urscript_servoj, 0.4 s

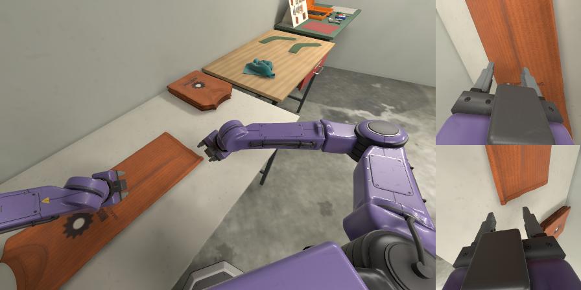R joints 87 52 81 116 -103 -61 -32, 538 -108 110, 48 31 -82, 69 43 58, 60. L joints 133 49 30 132 -114 -55 17, 487 207 112, 57 -3 -82, -82 4 -58, 60. Torso joints 737. Base. Head -17 50. Camera 121 -25 649, 62 -19 -76, -30 -95 0
servoj([1.5165, 0.9052, 1.4184, 2.0221, -1.7932, -1.0703, -0.5520]) # right
rq_move(91) # right
servoj([2.3268, 0.8599, 0.5235, 2.3100, -1.9928, -0.9616, 0.3020]) # left
rq_move(93) # left
set_torso([0.737])
set_base([0.000, 0.000, 0.0000])
set_head([-0.3013, 0.8699])

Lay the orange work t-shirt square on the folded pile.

servoj([1.5179, 0.9084, 1.4183, 2.0289, -1.7960, -1.0709, -0.5475]) # right
servoj([2.3332, 0.8624, 0.5221, 2.3207, -1.9935, -0.9699, 0.3093]) # left
set_base([0.027, 0.002, 0.1417])
